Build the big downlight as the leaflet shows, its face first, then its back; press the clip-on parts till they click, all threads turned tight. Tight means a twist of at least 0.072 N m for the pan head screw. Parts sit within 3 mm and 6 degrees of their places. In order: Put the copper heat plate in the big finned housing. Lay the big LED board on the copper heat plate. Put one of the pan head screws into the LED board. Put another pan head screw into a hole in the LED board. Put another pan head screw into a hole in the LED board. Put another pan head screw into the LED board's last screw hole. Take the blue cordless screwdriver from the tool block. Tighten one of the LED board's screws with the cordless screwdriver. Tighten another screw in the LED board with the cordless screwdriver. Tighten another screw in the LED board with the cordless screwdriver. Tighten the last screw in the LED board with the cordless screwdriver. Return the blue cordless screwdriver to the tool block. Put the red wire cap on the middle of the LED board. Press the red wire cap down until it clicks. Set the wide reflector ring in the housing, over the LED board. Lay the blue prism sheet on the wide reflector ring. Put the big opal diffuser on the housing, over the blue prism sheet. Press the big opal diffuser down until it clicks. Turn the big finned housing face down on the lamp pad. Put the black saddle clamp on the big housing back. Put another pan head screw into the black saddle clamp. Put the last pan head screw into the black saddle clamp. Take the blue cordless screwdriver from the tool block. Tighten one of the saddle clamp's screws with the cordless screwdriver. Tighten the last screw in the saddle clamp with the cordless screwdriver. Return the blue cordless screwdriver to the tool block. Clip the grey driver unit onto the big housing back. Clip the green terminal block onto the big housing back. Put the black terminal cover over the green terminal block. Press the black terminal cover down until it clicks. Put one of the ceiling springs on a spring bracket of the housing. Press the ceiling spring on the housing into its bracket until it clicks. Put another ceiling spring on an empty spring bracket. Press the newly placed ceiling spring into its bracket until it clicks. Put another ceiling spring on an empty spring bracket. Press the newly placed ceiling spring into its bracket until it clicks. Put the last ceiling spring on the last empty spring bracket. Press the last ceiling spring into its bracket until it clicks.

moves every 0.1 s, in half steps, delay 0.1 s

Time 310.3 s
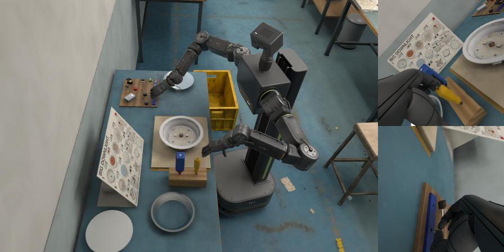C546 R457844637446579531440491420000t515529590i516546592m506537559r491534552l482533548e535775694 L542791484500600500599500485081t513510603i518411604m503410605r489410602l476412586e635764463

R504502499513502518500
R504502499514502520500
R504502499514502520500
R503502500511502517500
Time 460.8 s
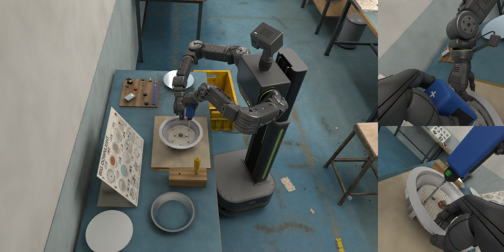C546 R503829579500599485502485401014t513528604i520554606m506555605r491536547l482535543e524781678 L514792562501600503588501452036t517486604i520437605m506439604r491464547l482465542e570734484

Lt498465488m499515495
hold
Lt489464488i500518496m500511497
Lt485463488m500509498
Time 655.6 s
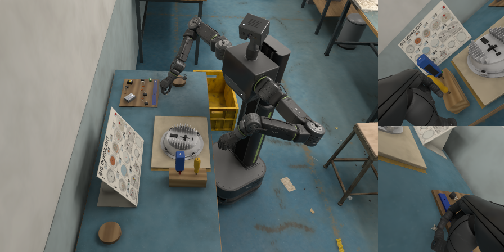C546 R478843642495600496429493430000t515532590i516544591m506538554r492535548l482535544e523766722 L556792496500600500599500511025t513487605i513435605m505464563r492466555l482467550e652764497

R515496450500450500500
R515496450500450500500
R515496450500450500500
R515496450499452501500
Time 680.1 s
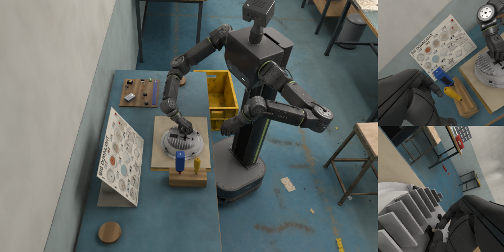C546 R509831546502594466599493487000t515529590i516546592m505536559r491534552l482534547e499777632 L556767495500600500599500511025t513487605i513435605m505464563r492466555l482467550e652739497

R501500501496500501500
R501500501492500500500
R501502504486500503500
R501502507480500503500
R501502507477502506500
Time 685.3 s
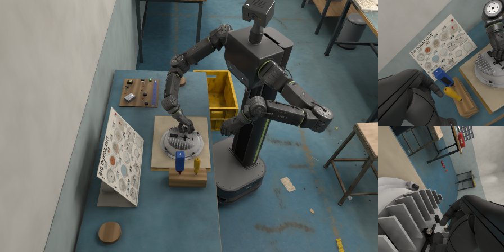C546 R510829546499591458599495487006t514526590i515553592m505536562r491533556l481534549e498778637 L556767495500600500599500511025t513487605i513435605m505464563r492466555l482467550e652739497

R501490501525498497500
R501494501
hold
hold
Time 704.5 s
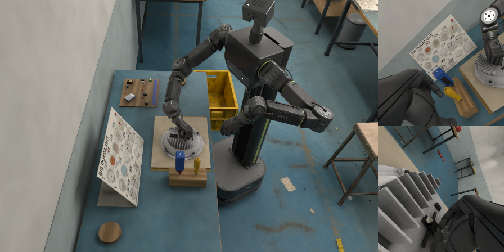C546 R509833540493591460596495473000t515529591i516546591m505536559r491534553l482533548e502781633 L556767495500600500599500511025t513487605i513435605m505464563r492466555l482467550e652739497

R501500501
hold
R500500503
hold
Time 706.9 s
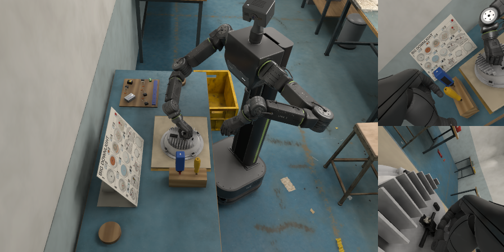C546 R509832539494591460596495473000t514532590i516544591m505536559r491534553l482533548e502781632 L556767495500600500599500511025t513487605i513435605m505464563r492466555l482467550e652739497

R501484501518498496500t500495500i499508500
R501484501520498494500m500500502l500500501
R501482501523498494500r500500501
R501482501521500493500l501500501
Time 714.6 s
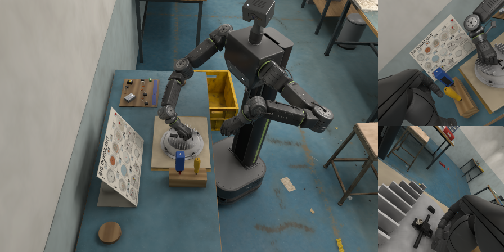C546 R508830539504599490595493469000t515533590i516545592m506538554r492535548l482535544e502769618 L556767495500600500599500511025t513487605i513435605m505464563r492466555l482467550e652739497

R476458533497546500500
R465462547497546500500
R458470554499546499500
R453482558499546499500e466484593
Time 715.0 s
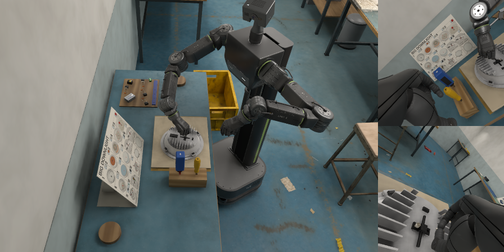C546 R504824544500599488583494445000t515533590i516545592m506538554r492535548l482535544e494767633 L556767495500600500599500511025t513487605i513435605m505464563r492466555l482467550e652739497

R451490561499546499500
R451498561499548499500
R449502562500546500500
R451508561499546501500
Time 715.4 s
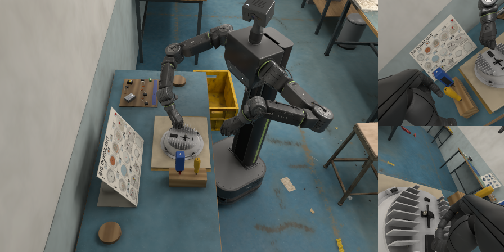C546 R495822554497599488565493424000t515533590i516545592m506538554r492535548l482535544e490764649 L556767495500600500599500511025t513487605i513435605m505464563r492466555l482467550e652739497

R451512561499546501500
R451516561499546501500
R451516561500546500500
R452520559500546500500e502490558
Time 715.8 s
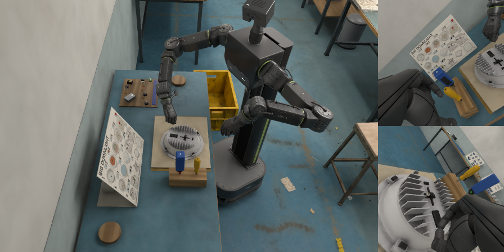C546 R487825564493599489542493410000t515533590i516545592m506538554r492535548l482535544e489763661 L556767495500600500599500511025t513487605i513435605m505464563r492466555l482467550e652739497

R453522558499546501500e502488552
R455526557499546501500
R453530555499546501500
R455534554500548503500
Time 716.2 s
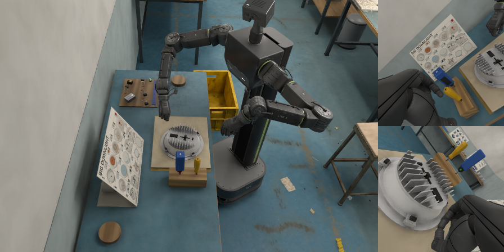C546 R478829573490599491516493402000t515533590i516545592m506538554r492535548l482535544e490762670 L556767495500600500599500511025t513487605i513435605m505464563r492466555l482467550e652739497

R456538552500548503500
R459542550500548503500
R463548545500546500500
R469552537501546501500
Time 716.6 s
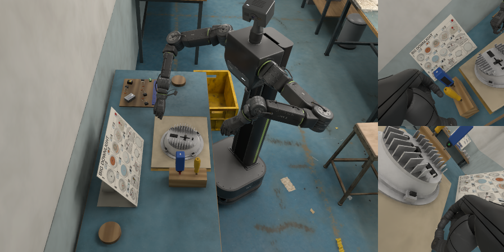C546 R471835582487599494489493401000t515533590i516545592m506538554r492535548l482535544e493766676 L556767495500600500599500511025t513487605i513435605m505464563r492466555l482467550e652739497

R477552528501546501500
R486544517500548503500
R493534510500546503500t500504497i501497498
R499522504500534503500
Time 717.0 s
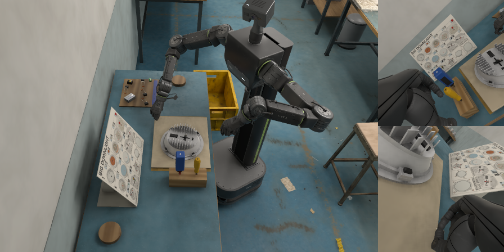C546 R467844586486599499463493407000t515533590i516545592m506538554r492535548l482535544e497775677 L556767495500600500599500511025t513487605i513435605m505464563r492466555l482467550e652739497

R500516503
R501512501
R501510501
R501506501
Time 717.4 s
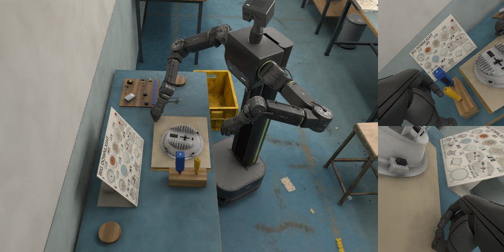C546 R466847587485599501452493412000t515533590i516545592m506538554r492535548l482535544e499778676 L556767495500600500599500511025t513487605i513435605m505464563r492466555l482467550e652739497

R501504501
hold
Rt500503499i500497499
Rt500501500i500499500
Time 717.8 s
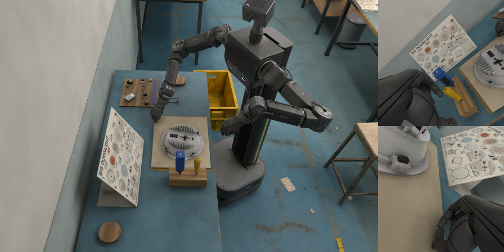C546 R467847587485599501452493412000t515533589i516545592m506538554r492535548l482535544e499779676 L556767495500600500599500511025t513487605i513435605m505464563r492466555l482467550e652739497

Rt500499500i500501500
Rt500498500i500502500
Rt500497500i500503500
Rt500497500i500504500
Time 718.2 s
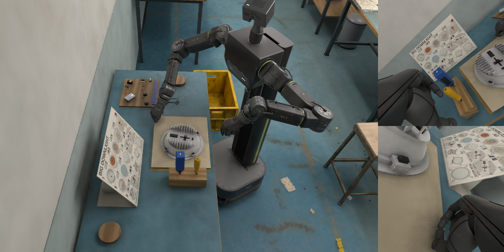C546 R467848587485599501453493412000t514532590i516546592m506538554r492535548l482535544e499779676 L556767495500600500599500511025t513487605i513435605m505464563r492466555l482467550e652739497

Rt500494500i499507500m500499503r500500502l500500501
Rm500500505r500500503l501498503
Rt500496501m500500505r500499503
Rm500500505r500500502l500499502
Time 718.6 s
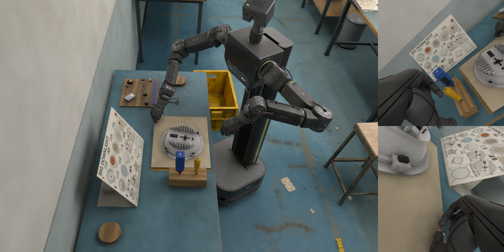C546 R467848587485599501453493412006t514526590i515553592m506537557r492535550l482534545e499779676 L556767495500600500599500511025t513487605i513435605m505464563r492466555l482467550e652739497

Rr500500502l500500501
Rm500500503r500500502l500500501
Rl500500501
Rr500500502l500500501
Rl500500501
R501496501l500500501
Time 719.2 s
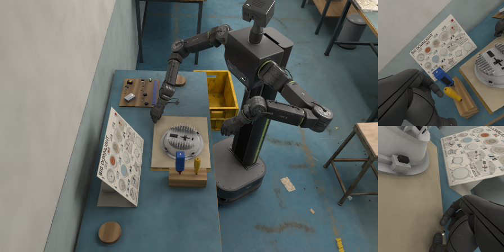C546 R467848587485599501453493412007t514525590i515554592m506537562r492535554l482533548e499779676 L556767495500600500599500511025t513487605i513435605m505464563r492466555l482467550e652739497

R501494501r500499501l500500501
R501488501l500500501
R501486501
R500488503l501500501
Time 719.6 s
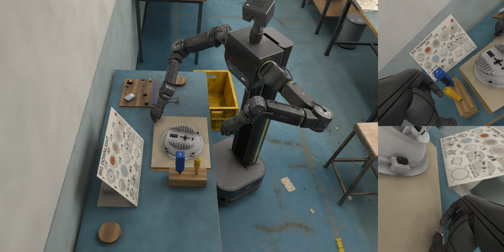C546 R467846587485599501453493412007t514525591i515554592m506537562r492534555l482533549e499778676 L556767495500600500599500511025t513487605i513435605m505464563r492466555l482467550e652739497

hold
hold
R501498501
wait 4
R501500501
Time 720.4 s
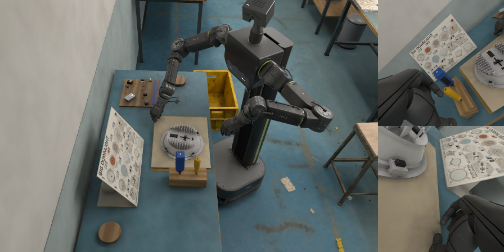C546 R467845587485599501453493412007t514525591i515554592m506537562r492534555l483533550e499778676 L556767495500600500599500511025t513487605i513435605m505464563r492466555l482467550e652739497

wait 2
R501500501494498489500
R500498503487498479500
R499496504483498469500
R499496504480498466500
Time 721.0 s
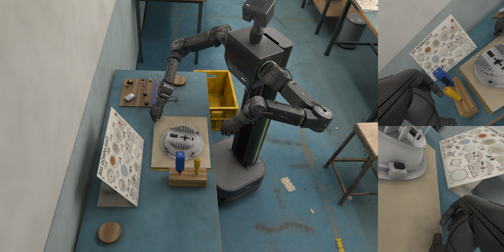C546 R467846587494600495453493412007t514525591i515554592m506537562r492534555l483533550e498776677 L556767495500600500599500511025t513487605i513435605m505464563r492466555l482467550e652739497

R497496503482498465500
R496498504480498466500
R494498506480498466500
R493498507480498466500
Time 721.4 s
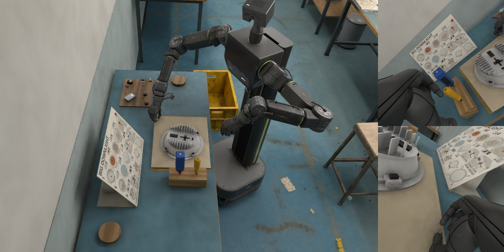C546 R467846587515598485453493412007t514525591i515554592m506537562r492534555l483533550e495772677 L556767495500600500599500511025t513487605i513435605m505464563r492466555l482467550e652739497

R493498504480498466500
R496498504482498465500
R497498503480498466500
R500500503480498466500
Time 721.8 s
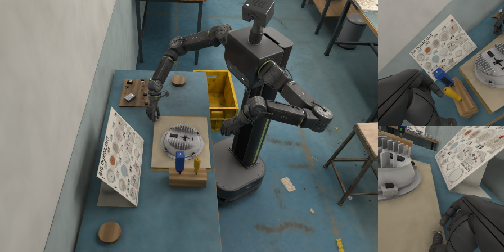C546 R466845587534591475453494412007t514525591i515554592m506537562r492534555l483533550e497775675 L556767495500600500599500511025t513487605i513435605m505464563r492466555l482467550e652739497

R500502503480498466500
R500502503482498468500
R500500503486498477500
R501500501
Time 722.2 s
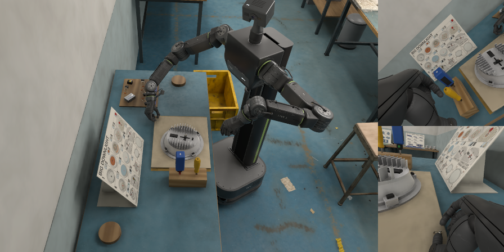C546 R467845587550580467452493412007t514525591i515554592m506537562r492534555l483533550e500781672 L556767495500600500599500511025t513487605i513435605m505464563r492466555l482467550e652739497

hold
hold
hold
R501500501
R501502501500496500500t500502499i500497499m500500499
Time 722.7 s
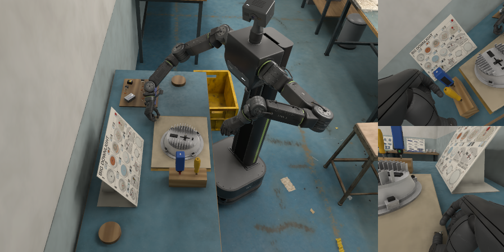C546 R467845587551579466453493412007t514525591i515554592m506537562r492534555l483533550e500782671 L556767495500600500599500511025t513487605i513435605m505464563r492466555l482467550e652739497

R501504501500492500500t500501500i499499500m499500500
R499504501500490500500
R499506501500488500500i500501500
hold
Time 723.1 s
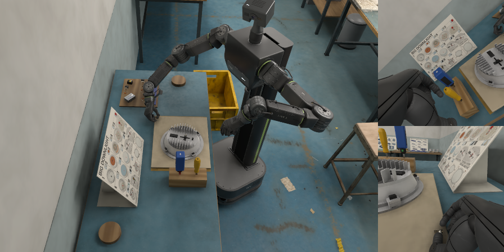C546 R467846587553579468457493410006t514526591i515553592m505537562r492534555l483533550e500783668 L556767495500600500599500511025t513487605i513435605m505464563r492466555l482467550e652739497

R499504501
R500504500
hold
R501504501
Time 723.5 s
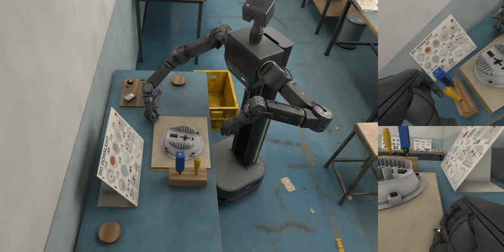C546 R466847587554579469459493409006t514526590i515553591m505537562r492534555l483533550e500783666 L556767495500600500599500511025t513487605i513435605m505464563r492466555l482467550e652739497

hold
R501504501
R501498501
R501498501
Rt499499501
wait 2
Rt499499500
hold
R501500501500504500500
R503498503500508500500
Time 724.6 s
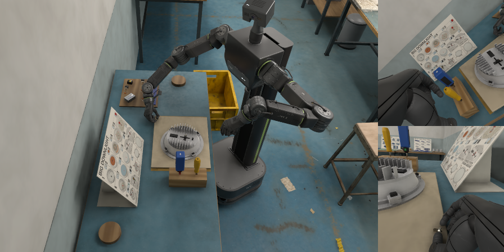C546 R466847587554579469459493409006t515526590i515553591m505537562r492534555l483533550e500783667 L556767495500600500599500511025t513487605i513435605m505464563r492466555l482467550e652739497

R503498503500508500500t499499501
hold
R501500501
hold
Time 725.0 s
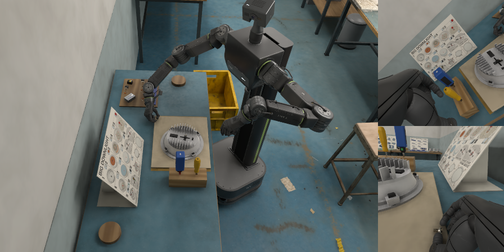C546 R466847587552579468455493411006t514526591i515553591m505537562r492534555l483533550e500783668 L556767495500600500599500511025t513487605i513435605m505464563r492466555l482467550e652739497

Rt500501500i500499500
Rt500504500i500496500
hold
Rt500504500i500495500
Ri501495500
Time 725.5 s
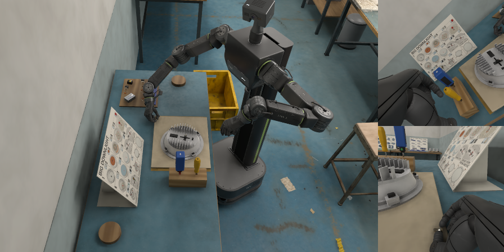C546 R466847587553579468455493411001t515529590i515550592m505537562r492534555l483533550e500783668 L556767495500600500599500511025t513487605i513435605m505464563r492466555l482467550e652739497

Rt500502500i501495500
Rt500499499i500499499
Rm500500499r500500499l500500499
Rt500500499m500500498r500500498
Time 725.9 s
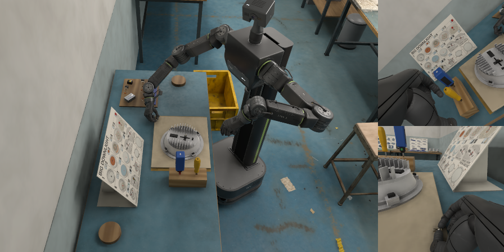C546 R466847587553579468455493411001t515529590i515548591m505537562r492534555l483533550e500783668 L556767495500600500599500511025t513487605i513435605m505464563r492466555l482467550e652739497

Rt500502500i500498500l500500498
Rm500500498
Rr500501499
R501496501t500502499
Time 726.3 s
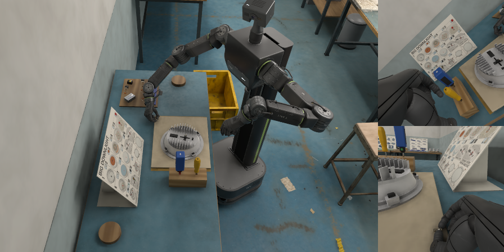C546 R466847587553579467455493411000t515529591i515547592m505537560r492534553l482533548e500783668 L556767495500600500599500511025t513487605i513435605m505464563r492466555l482467550e652739497

R501494501
R501492501
R501490501
R500490503
